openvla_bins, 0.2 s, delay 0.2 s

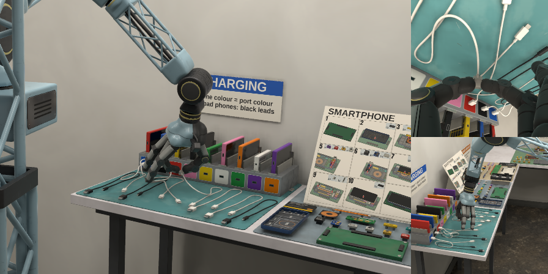R -75 100 1691, -17 86 48, -95 -2 -30, 7, tips 0 -19 160, 30 96 176, 0 12 161, -30 96 176. Camera 495, 5 -98 -20

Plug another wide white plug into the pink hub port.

131 131 147 122 168 135 0 128 128 128 128 127 129 128 128 128 128 127 128
